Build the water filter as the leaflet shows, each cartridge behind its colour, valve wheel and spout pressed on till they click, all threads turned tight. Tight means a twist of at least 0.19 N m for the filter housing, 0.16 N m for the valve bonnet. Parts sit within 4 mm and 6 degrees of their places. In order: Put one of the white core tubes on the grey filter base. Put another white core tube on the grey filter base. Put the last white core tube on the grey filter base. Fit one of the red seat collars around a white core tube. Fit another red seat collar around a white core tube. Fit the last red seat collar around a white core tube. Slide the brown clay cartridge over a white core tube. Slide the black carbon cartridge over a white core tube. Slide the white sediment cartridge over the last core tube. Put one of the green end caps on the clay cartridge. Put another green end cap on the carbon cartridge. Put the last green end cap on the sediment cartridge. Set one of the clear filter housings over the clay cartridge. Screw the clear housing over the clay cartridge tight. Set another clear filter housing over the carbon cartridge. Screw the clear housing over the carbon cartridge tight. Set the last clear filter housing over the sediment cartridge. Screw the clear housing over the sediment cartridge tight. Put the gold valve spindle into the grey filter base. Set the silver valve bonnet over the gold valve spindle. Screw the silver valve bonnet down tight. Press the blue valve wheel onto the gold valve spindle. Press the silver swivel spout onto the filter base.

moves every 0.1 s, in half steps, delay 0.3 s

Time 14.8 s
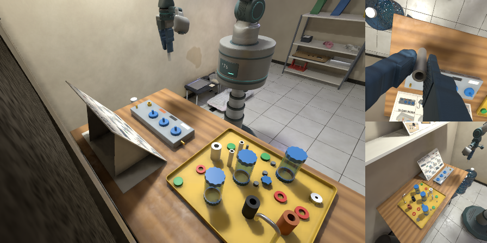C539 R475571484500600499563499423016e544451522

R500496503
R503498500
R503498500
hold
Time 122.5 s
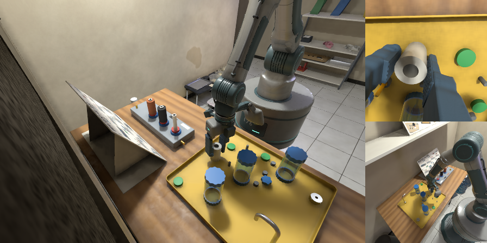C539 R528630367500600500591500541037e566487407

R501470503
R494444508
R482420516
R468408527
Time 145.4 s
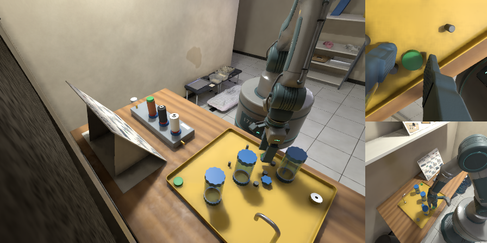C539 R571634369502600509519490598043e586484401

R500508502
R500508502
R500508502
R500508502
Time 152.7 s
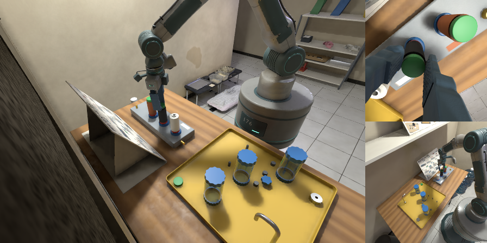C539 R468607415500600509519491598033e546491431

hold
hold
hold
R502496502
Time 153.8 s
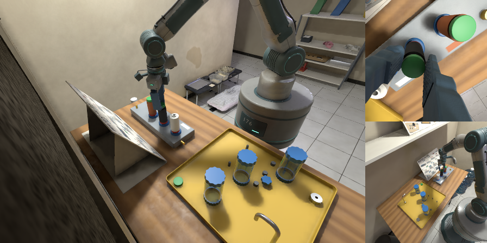C539 R469606415497600509519491598033e548489431

R502496500499500506500
R502500500499500506500
R504504499
R504506501
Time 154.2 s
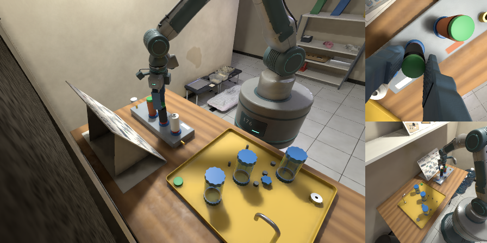C539 R468605415492599509519493598033e550488432

R502508500
R502508500
R502506500
R504496499
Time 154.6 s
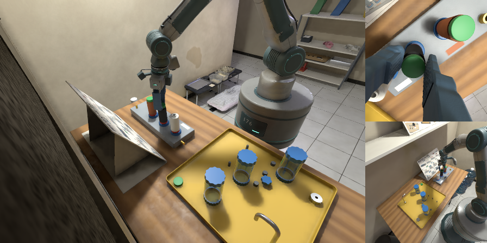C539 R469607415490599508519494598033e550488432

hold
hold
hold
hold
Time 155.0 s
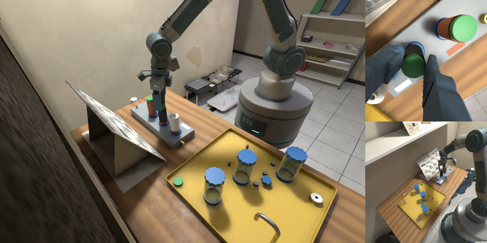C539 R469607415490599508519494598033e550488431

hold
R502498502500500500503
hold
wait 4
R504496499500500502507
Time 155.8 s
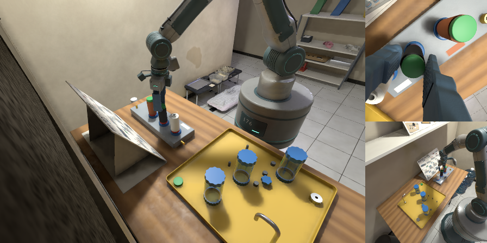C539 R469608415490599508519494598036e550488432

hold
hold
R502498500
hold
hold
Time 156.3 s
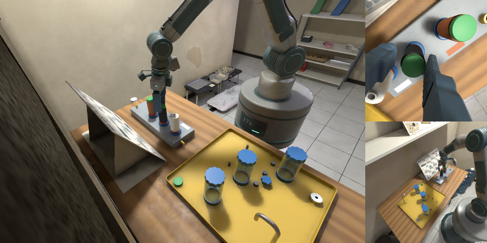C539 R469607415489599509519494598043e551488432

hold
R503496504
R505492505500500498500
R505478503
R504460497
R508446480500496500500
R514442460499490496500
R521456429500482492500
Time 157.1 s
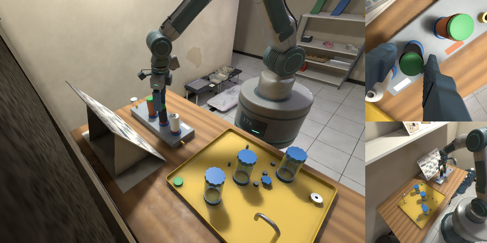C539 R469605416490599508519494598043e552487432

R527476406500476490500
R530498393501474490500
R531514393501474490500
R530530395502476488500
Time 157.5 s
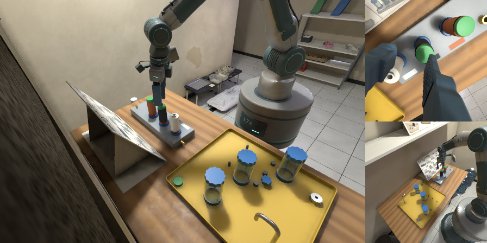C539 R472595405493599508510493599043e555486428

R529540398502476488500
R529548403500476490500
R528552406501476490500
R527556407501478492500
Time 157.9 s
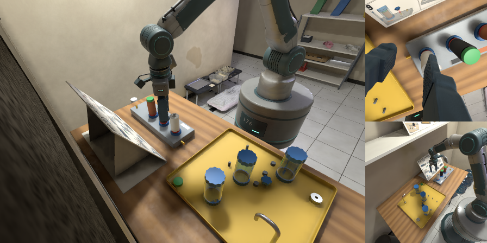C539 R478599383500600509491491599043e551491417

R525560407501478492500
R525564411502478492500
R523566419502480492500
R520570435502484494500
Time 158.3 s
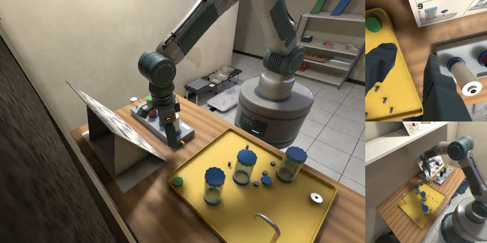C539 R483611363505599511473490596043e547501403

R516568455501488496500
R509554476
R504534491
R500516500
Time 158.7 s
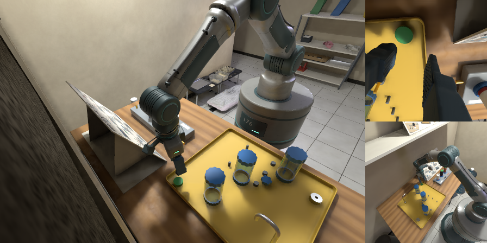C539 R487626347508599515460489591043e543514392

hold
hold
hold
hold
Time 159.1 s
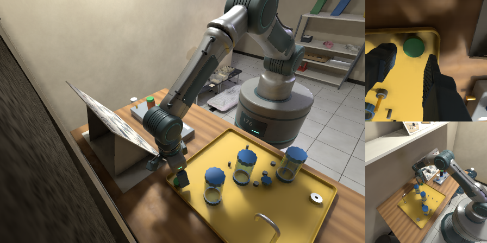C539 R488633345508599515459490590043e542517390

hold
R501496503
hold
hold
R501498503
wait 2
R502502501
R503506497
R503508497
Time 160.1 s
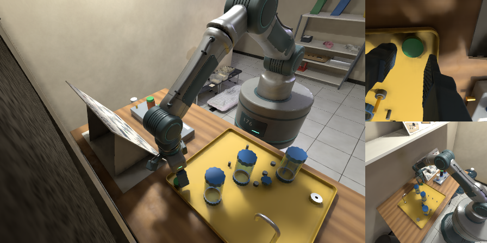C539 R488633345508599515459490591043e542516390

R503508497500498500500
R503506499
R503508499
R502508501
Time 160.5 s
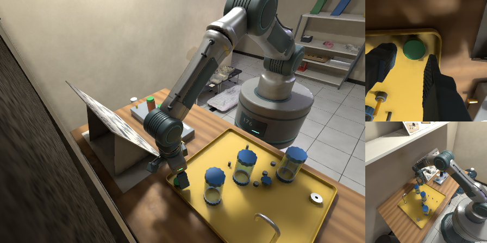C539 R488635345508599515458490590043e542518389

R502508501
R502508501
R502508501
R502508501
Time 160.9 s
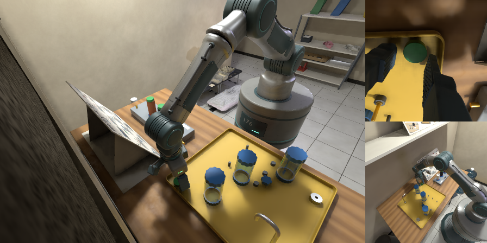C539 R488637345508599515458490590043e541519389

R501506503
R501504503
R501498503
hold
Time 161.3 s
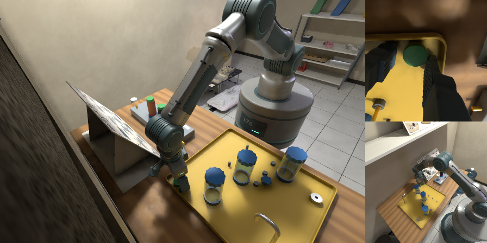C539 R488638344508599515458490590043e541520388

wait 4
R501498503500500500488
hold
hold
hold
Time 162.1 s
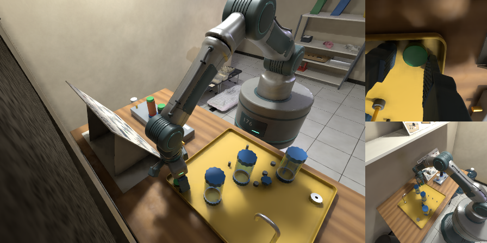C539 R488638344508599515458490590043e541520388

R502490501
R502474501
R501452507500502500500
R501428520500506500500
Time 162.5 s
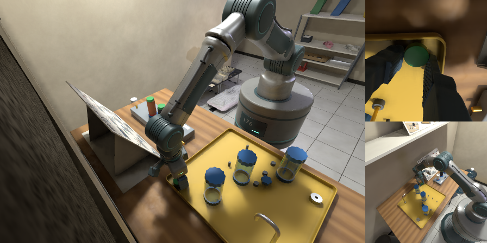C539 R488638345508599515458490590033e541520388

R500410537500508500500
R500406554500512500500
R499410566500514500500
R500416574501516498500
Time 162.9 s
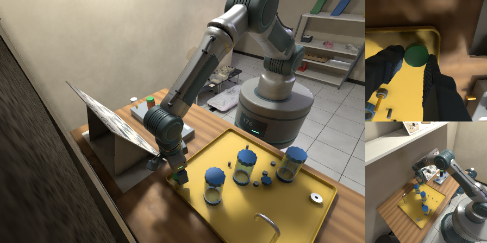C539 R488628347509599515460490591033e544511393

R498418577501518498500
R500420579502518499500
R500424582502518500500
R499430588502520500500
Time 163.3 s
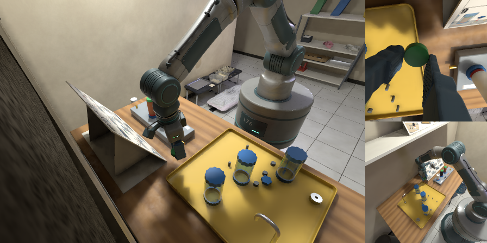C539 R488610360510599513470491595033e549499405

R499442593500522500500
R500462601500522498500
R500486600502522498500
R499512586502518500500
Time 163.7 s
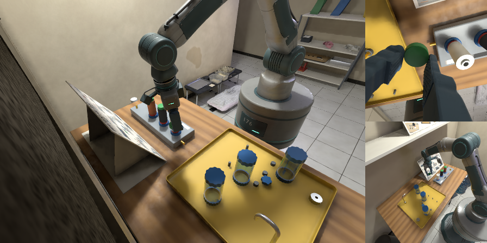C539 R487595378512599511484491598033e554489417

R501528560502514500500
R500532532
R502524512
R502512504
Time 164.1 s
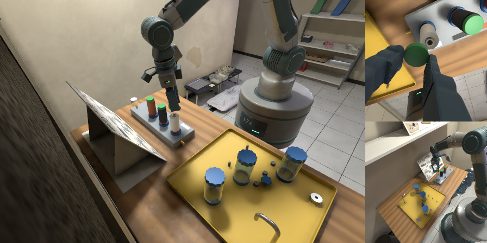C539 R487594397513599509498491600033e555486426

hold
hold
hold
hold
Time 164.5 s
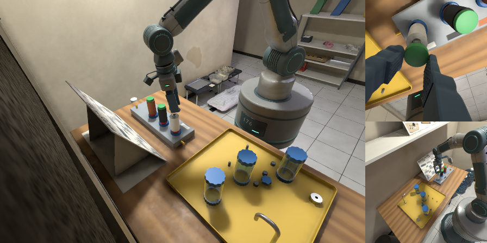C539 R487598400514599510500490600033e554487426

hold
R504498498
hold
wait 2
R502498500
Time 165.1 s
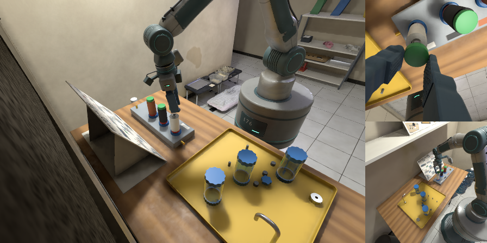C539 R487598399514599510500490600033e554487426

R502502500
R502508500500502502500
R504510500
R504510500500500502500
R504508500
R502508500
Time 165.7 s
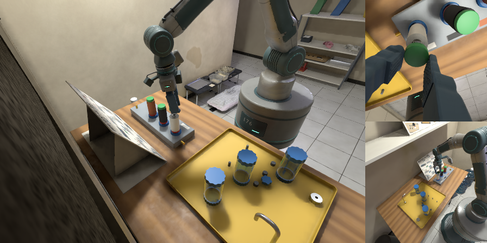C539 R487600399513599510501490599033e554487425

R502510500502500502500
R502510502
R504508500
R502508500
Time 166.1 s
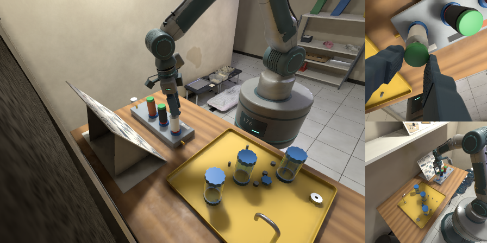C539 R487602399513599510501490599033e553488425

R502508500
R502508500
R502508500
R502510500
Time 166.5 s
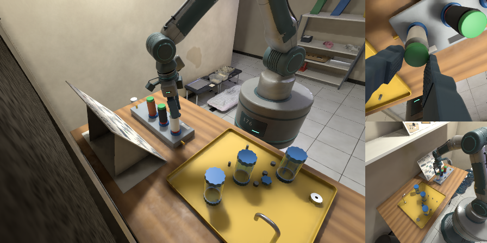C539 R487604399512599511501489599033e552488424

R502508500
R504496500
hold
hold
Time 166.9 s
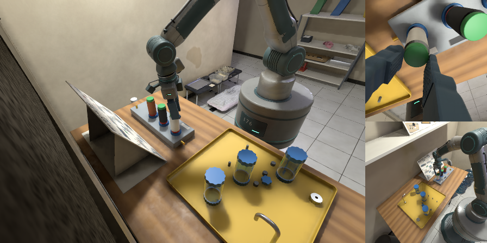C539 R487606399512599511501489599033e551489424

R502498502
hold
hold
hold
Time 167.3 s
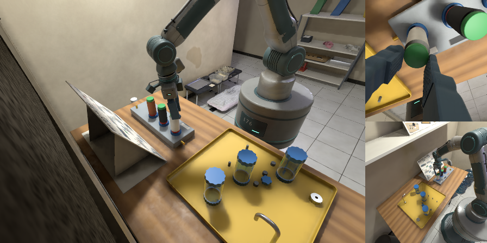C539 R487606399512599511501489599033e552489424

hold
R502496500498500502500
R502494500496500504500
R504494500496500506500
R504496500498500508500
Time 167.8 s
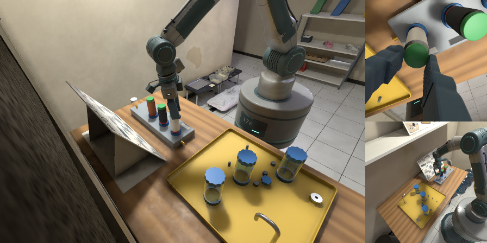C539 R487606399512599510501489599033e552488424

R502498500498498508500
R502498500496500508500
R502498502496500508500
R502498500496500508500
